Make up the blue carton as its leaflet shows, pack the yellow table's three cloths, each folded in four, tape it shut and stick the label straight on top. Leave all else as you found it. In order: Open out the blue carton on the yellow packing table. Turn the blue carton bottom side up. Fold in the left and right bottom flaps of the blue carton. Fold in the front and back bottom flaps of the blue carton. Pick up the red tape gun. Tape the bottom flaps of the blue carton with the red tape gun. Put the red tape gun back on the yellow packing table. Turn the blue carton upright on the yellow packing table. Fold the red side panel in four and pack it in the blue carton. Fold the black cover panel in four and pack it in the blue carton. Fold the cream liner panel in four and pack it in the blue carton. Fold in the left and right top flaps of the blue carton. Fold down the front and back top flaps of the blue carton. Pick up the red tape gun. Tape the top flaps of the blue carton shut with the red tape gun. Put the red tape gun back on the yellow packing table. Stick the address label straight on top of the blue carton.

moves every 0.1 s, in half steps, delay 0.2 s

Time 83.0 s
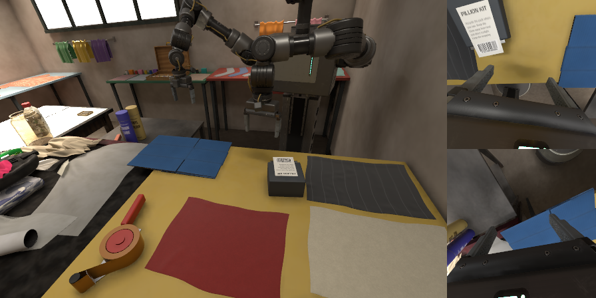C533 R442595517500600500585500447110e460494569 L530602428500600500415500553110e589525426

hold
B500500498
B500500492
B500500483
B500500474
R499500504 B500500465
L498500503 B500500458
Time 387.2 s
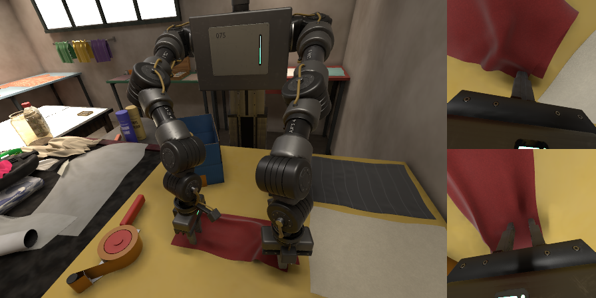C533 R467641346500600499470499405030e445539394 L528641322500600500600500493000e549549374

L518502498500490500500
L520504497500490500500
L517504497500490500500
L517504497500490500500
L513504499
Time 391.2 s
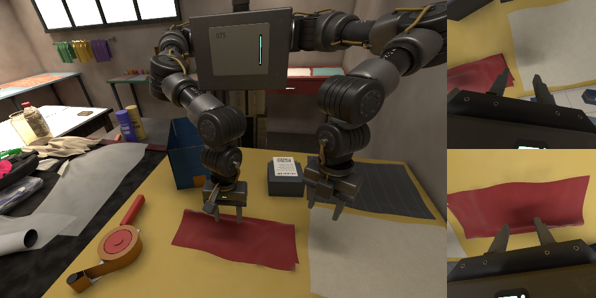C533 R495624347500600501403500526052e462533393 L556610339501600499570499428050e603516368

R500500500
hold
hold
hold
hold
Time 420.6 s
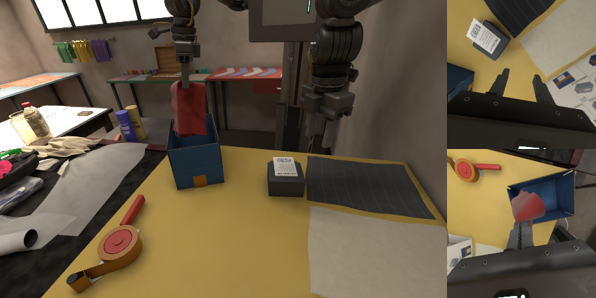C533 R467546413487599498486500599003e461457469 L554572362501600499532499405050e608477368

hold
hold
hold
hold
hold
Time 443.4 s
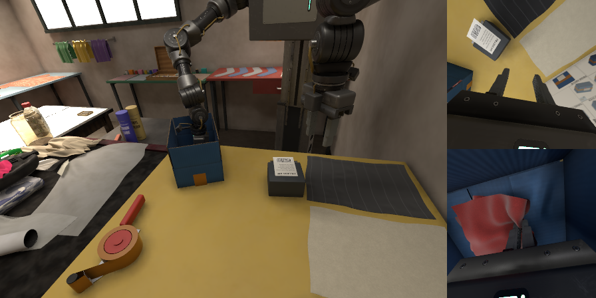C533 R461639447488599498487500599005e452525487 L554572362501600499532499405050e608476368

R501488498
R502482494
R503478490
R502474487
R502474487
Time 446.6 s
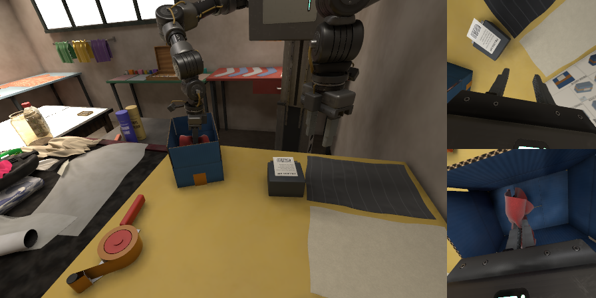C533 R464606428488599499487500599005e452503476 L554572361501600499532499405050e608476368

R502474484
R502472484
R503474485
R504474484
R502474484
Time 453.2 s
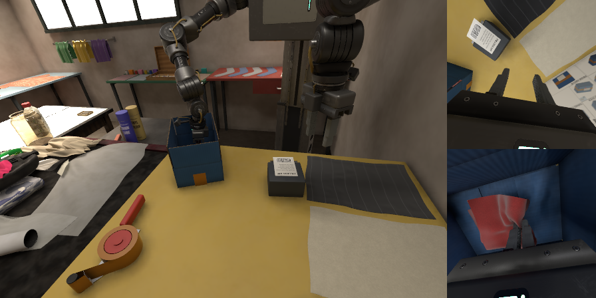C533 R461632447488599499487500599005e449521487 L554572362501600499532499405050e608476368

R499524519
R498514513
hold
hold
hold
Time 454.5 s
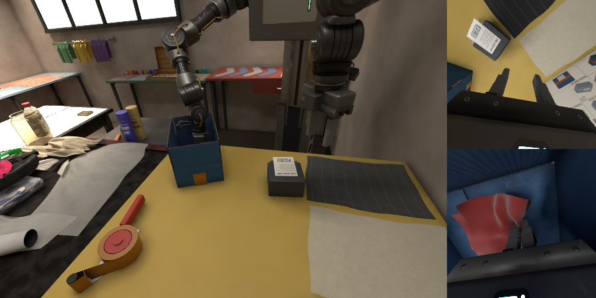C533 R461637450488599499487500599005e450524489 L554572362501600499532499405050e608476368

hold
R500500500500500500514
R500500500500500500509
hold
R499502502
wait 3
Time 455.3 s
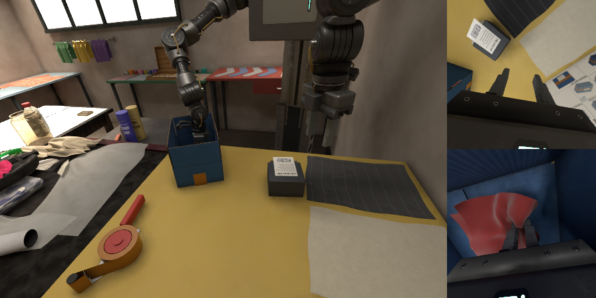C533 R461637450488599499487500599014e449524490 L554572362501600499532499405050e608476368

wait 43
R500500500500500500514
hold
hold
hold
R500500500500500500514
R500502500
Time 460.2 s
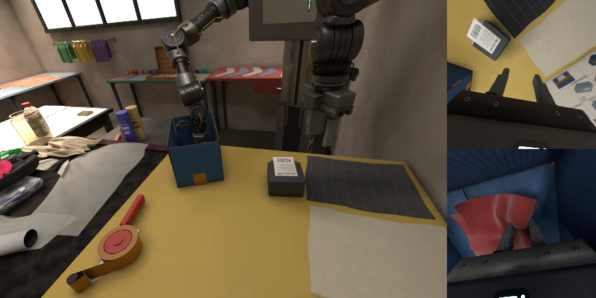C533 R461637450488599499487500599028e449524490 L554572362501600499532499405050e608476368

hold
R500502500
R500502500
R500504500
hold
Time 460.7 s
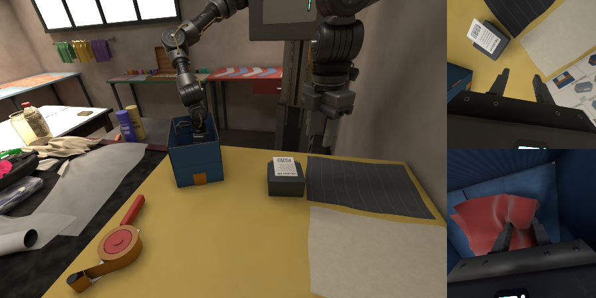C533 R461638450488599499487500599042e450524489 L554572362501600499532499405050e608476368

R500502500
R500502500
R500504500
hold
R500502500
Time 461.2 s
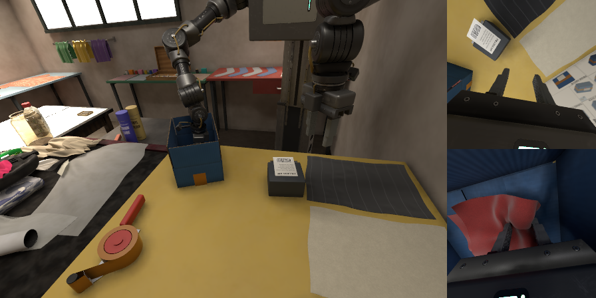C533 R461639450488599499487500599042e450525489 L554572362501600499532499405050e608476368

R500502500
R500504500
hold
hold
R499502502
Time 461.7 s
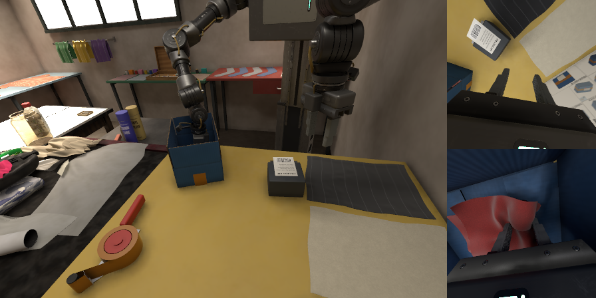C533 R461639450488599499487500599042e450525489 L554572362501600499532499405050e608476368

hold
hold
hold
hold
R500504500
hold
R502502501
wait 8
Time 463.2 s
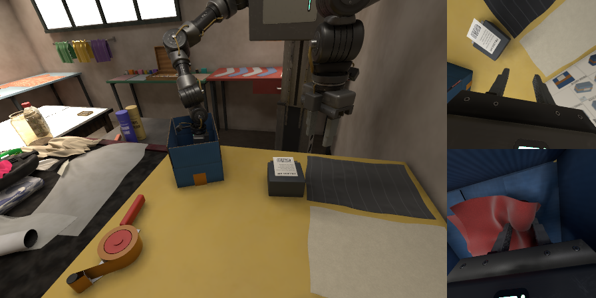C533 R461639450488599499487500599042e451525489 L554572362500600499532499405050e608476368

hold
hold
hold
hold
hold
R499504502
hold
R500502500
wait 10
R499504502500500500514
hold
R500502500
hold
hold
R500500503
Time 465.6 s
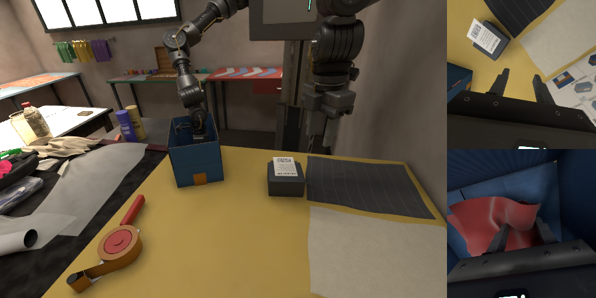C533 R461639450488599499487499599056e451525489 L554572361501600499532499405050e608476368

hold
hold
R500500500
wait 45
R500494500 L500496500
R500488500
R501484498
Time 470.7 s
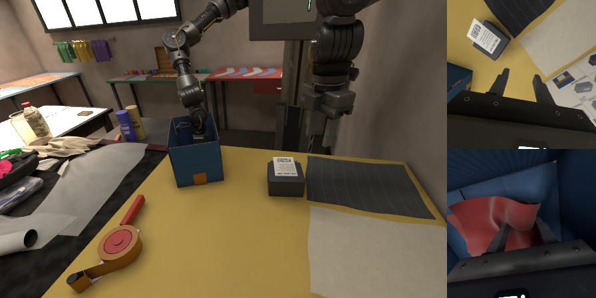C533 R461639450488599499487500599056e450525489 L554572361501600499532499405050e608476368

R500484500
R500484500
R498486499
R501486498
R501482498499498502500
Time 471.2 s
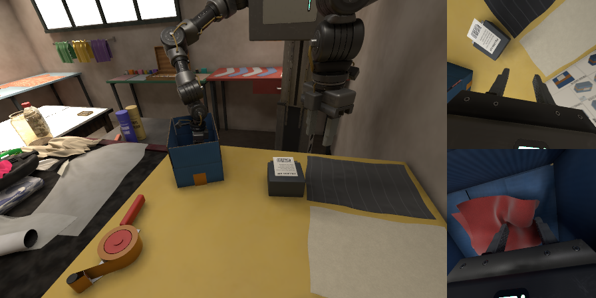C533 R461635450488599499487500599056e449523490 L554571361501600499532499405050e608476368

R502470494
R501456491500500500500
R502448487
R503448490
R501446488
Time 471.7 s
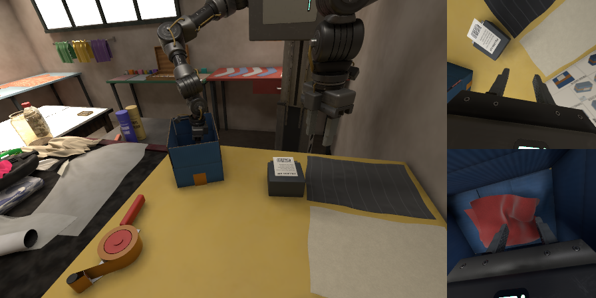C533 R461626448488599498487500599056e446517490 L554571361501600499532499405050e608476368

R501444488
R502438487
R503430485e491450489
R502424484e492444487
R503424485502500501500
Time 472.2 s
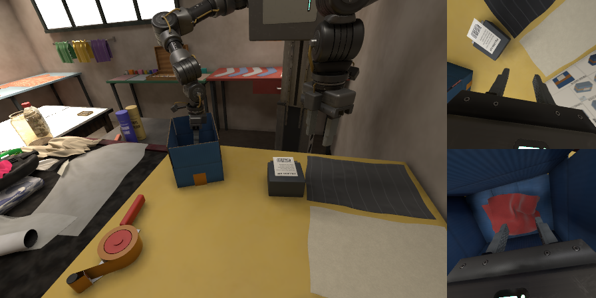C533 R462609444488599498487500599056e443507488 L554571362501600499532499405050e608476368

R503424485500500503500
R503426485
R500424486
R502430487e500442490
R501454491e503456490
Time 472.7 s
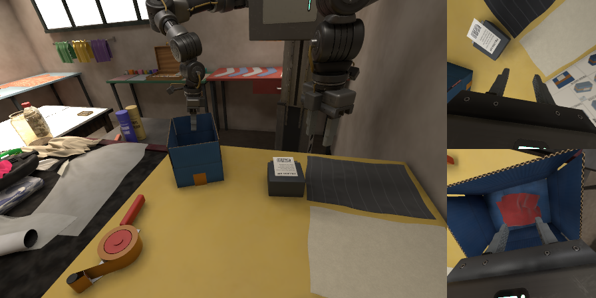C533 R462591441486599498487500599056e442494486 L554571361501600499532499405050e608476368

hold
hold
hold
R515496493500486500503 L493494500498514499504
R532490486500474500500 L487492498500528497500
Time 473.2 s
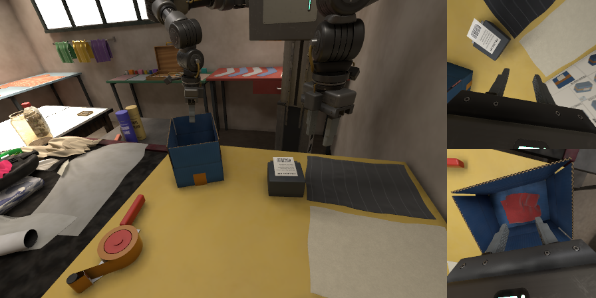C533 R462586439486599498487500599056e442489485 L554571361501600499532499405050e608476368

R541484480500468500500 L485492497498534496500
R540486479500468500495 L486496495498534496500
R540486479501468498500 L484496496498534496500
R538486481501468498500 L484494496498534496500
R538486481501468498500 L482494497497534498500
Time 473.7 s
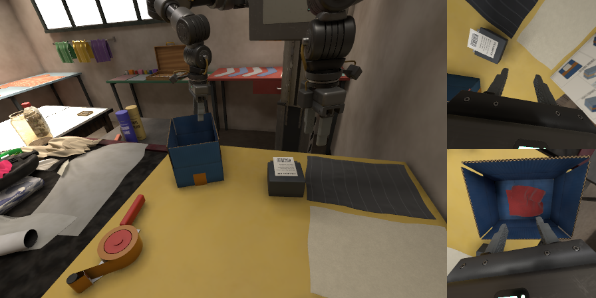C533 R471583435488599495461500592057e446486480 L550570361503600498505497400054e602474369

R540486482500468500500 L485494497497534498500
R540486482500468500500 L485496497498534496500
R540486482502468501500 L485496497500534497500
R540486482503468500500 L484496496500534497500
R541486480501468498500 L484494496498534496500
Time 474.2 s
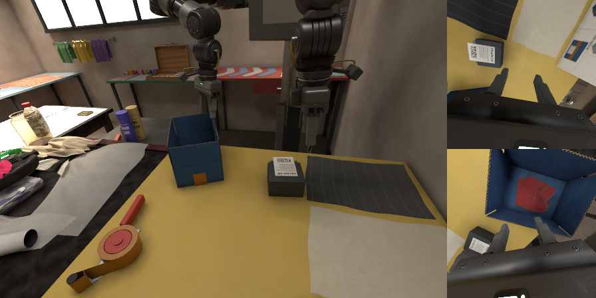C533 R481579430489599493437499578054e451484474 L546569360505600495474496403054e596472371

R538488481501468498500e520484480 L484494496498534496500
R540488482500468500500e525482476 L482494497497534498500
R540486482500468500500 L485496497497534498500
R540486482501468498500 L485496497498534496500
R540486482501468498500 L484496496498534496500
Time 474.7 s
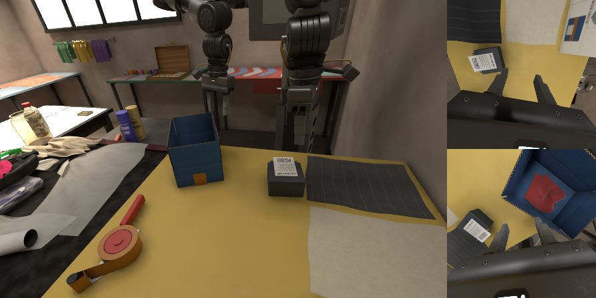C533 R492576426492599491417498556054e457480468 L542567358505599491446495416054e591469373

R540486479501468498500 L482494494498532496500
R540486479501468498500 L482494497498534496500
R540486482500468500500 L482494497498534496500
R542486483500468500500 L484496496498534496500
R542486483501468498500 L484496496498534499500e490504503
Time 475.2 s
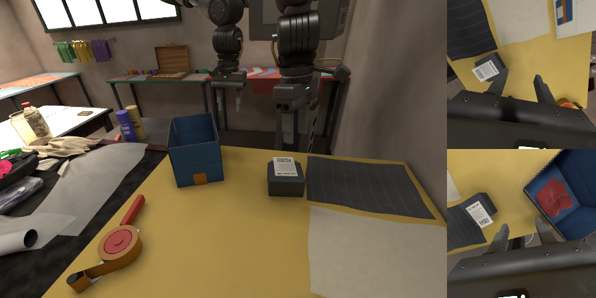C533 R502572421496599490405499531054e463477463 L537566357506599488423497436054e586467376

R540486482501468498500 L485496497498534499500e493504503
R538486481500466500500 L485496497498534496500e489500505
R538486481500468500500 L484494496498534496500e484496508
R540486482501468498500 L481494496498534496500e483492510
R542488483501468498500 L482496497498534496500
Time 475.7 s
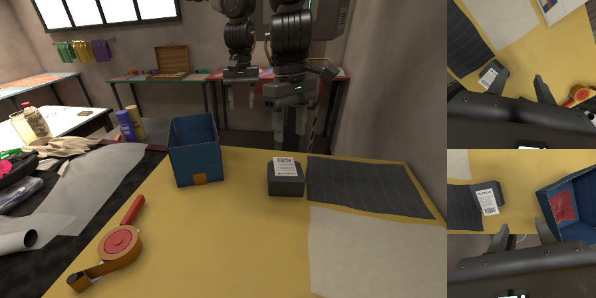C533 R512569416499600490400499502054e471474458 L533565356505599485408498462054e583467377

R537486482500470500500 L482496497497532498500
R524492490500480500500 L490496497498520499500
R511496495
R500500500
L500500500500500500500
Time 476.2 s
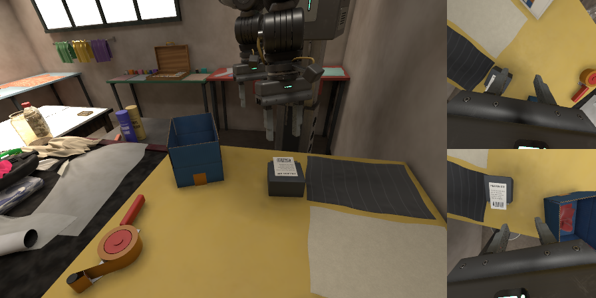C533 R520566413501600491402499482054e476472455 L530564355503598483402500482054e580466379

hold
hold
hold
L502504501
hold
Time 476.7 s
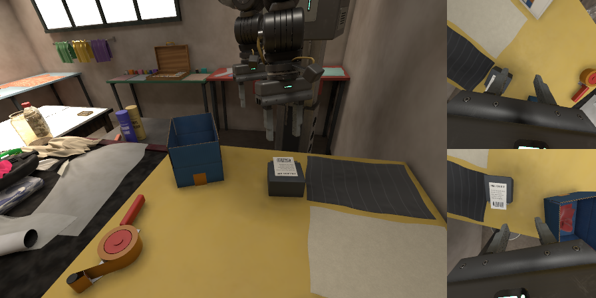C533 R519566413501600491402500482054e476472455 L530564355503598483402500482054e580466379

hold
hold
B500500498
B500500492
B501500481
B501500470
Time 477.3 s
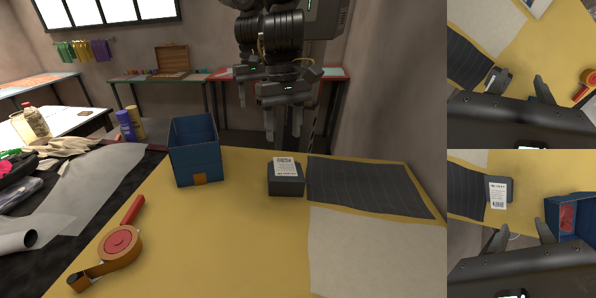C533 R519566413501600491402500482054e476472456 L530565355503598483402500482054e579466379

R496496502 L493496503 B502500460
R495496504 B502500451
L495496504 B502500442
B502500435
B503500429
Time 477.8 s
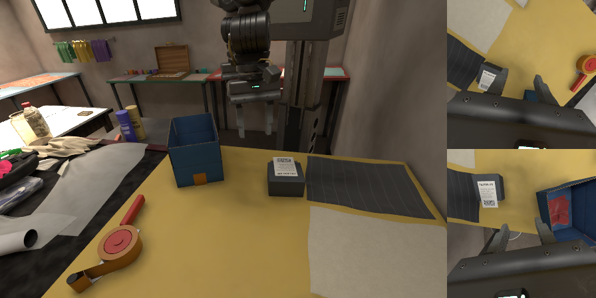C533 R505566422500600491400500496054e467472473 L508565364501598483400500496054e557466381

L499498502 B503500424
R499500502 B503500421
R498500503 L498500503 B503500420
B503500419
B503500420
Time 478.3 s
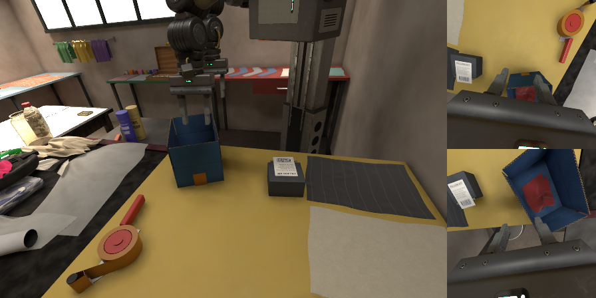C533 R482566446498600491403500523054e459472506 L468564389496598483403500523054e520466392

B503500421
B503500424
B503500429
B503500436
B503500445
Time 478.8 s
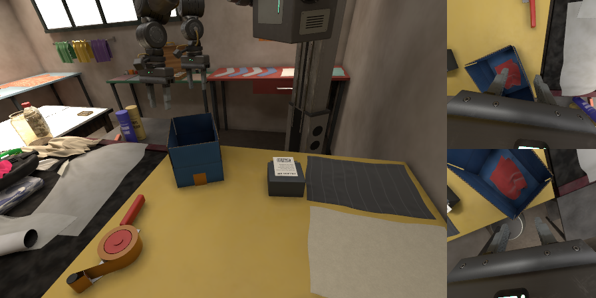C533 R466566477495600492414500550054e461472540 L436564426491598485414500550054e487466414

L502500497 B502500452
R502498497 B501500462
R502498497 L503498495 B501500472
B501500482
R501504496 L502504494 B501500493
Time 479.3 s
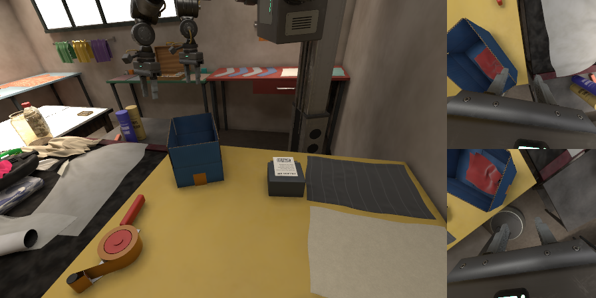C533 R460566498494600493424500565054e466472559 L422565453489598486424500565054e471466430

B507500499
B518500501
B531500501
B541500500
B549500500
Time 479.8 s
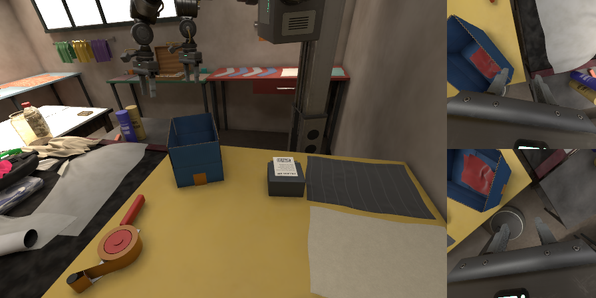C533 R454565499493600493425499566054e460472559 L416564455488598487425500567054e463466430

B556500500
B558500501
B556500501
B552500501
B544500501
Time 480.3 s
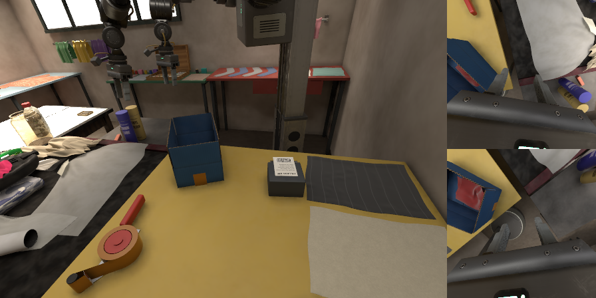C533 R427567498494600493425500566054e431472558 L388565455489598487425500566054e435466430

B533500500
B522500500
hold
B502500503
B499500509
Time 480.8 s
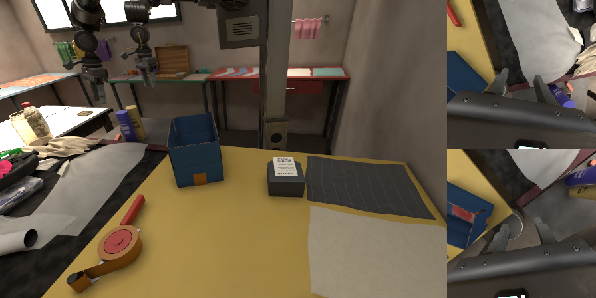C533 R407567498494600493425500566054e415472558 L369566454489599487425500566054e419466429

B500500515
B500500521
R495498497 L495500497 B501500526
R497498498 L497498498 B501500532
L501496498 B500500536
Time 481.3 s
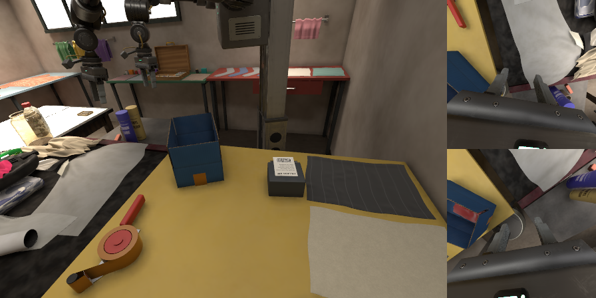C533 R409566492494600493422500563054e413472551 L373565447489598486422500563054e424466423

B500500542
R506498499 B501500547
B501500552
L500502497 B501500556
B501500561
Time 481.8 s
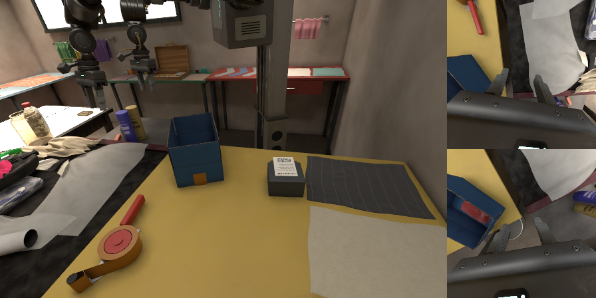C533 R413566475495600492413500550054e407472532 L384564424491598485414500550054e439466407

R501500498 B501500565
L503498500 B501500568
B501500572
B501500574
L501500498 B501500578
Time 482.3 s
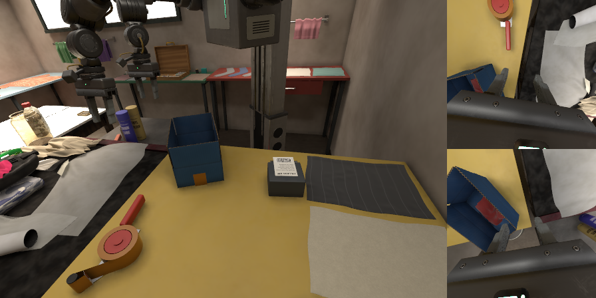C533 R424566448497600491404500528054e405472502 L408565392495598483404500528054e467466389

B502500580
R501498498 B502500582
B501500584
B501500586
B502500587
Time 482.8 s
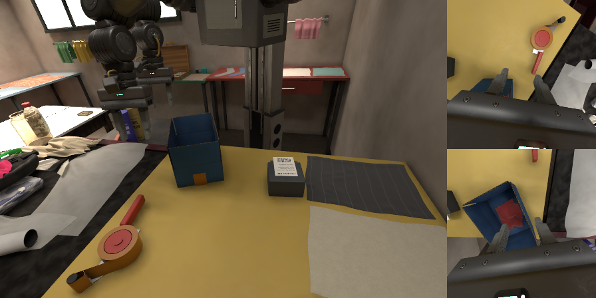C533 R446566420500600491400500499054e412472466 L447565362500598483400500499054e505466376

B502500588
B501500587
B501500587
B502500588
B502500586
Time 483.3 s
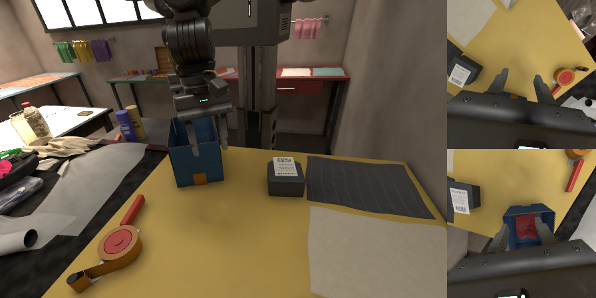C533 R482566397503600491407500464054e432472432 L503565343506598484407500464054e548466376

B501500585
B501500583
B502500581
B502500578
R499500502 B501500575
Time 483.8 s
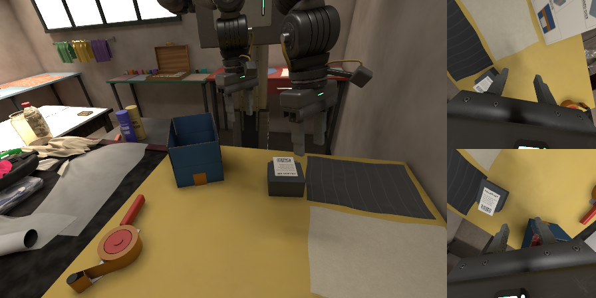C533 R518566389505600493422500437054e460472406 L555565344511598487422500437054e588466389

B501500572
L499498502 B501500568
B501500564
B501500561
R497500500 B501500555
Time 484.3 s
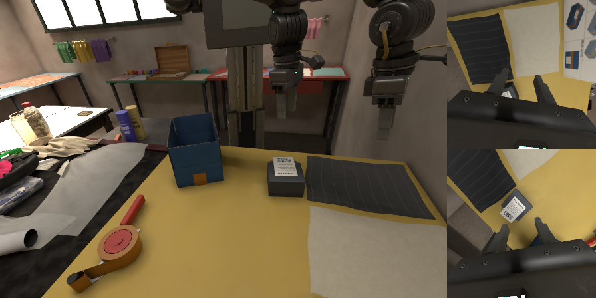C533 R550566391507600494442500419054e489472392 L597565357514598490441500419054e617466409

B501500551
B501500547
L497500500 B501500542
L497500500 B501500535
R497498500 B501500531
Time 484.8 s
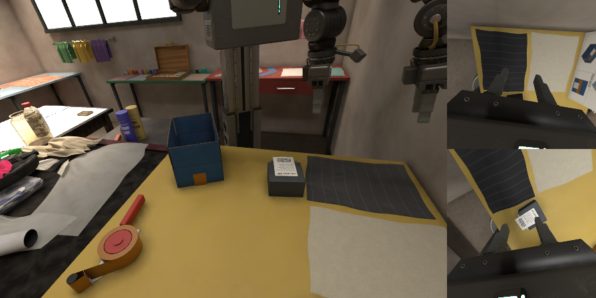C533 R569566396508600496456500410054e511472387 L622565371516598492456500410054e634465427

L497498498 B500500525
B500500519
B500500513
R497504498 L497504500 B500500508
L498504499
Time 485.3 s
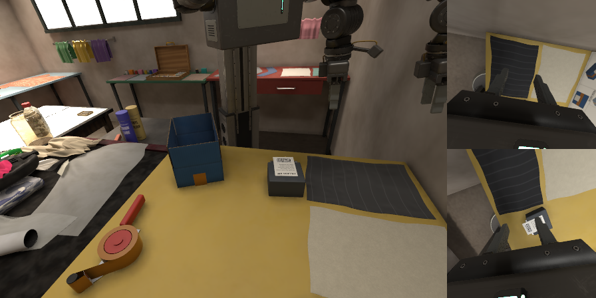C533 R580566401508600496465500406054e521472385 L635564381516598494465500406054e640466436

R498502499
hold
hold
hold
hold
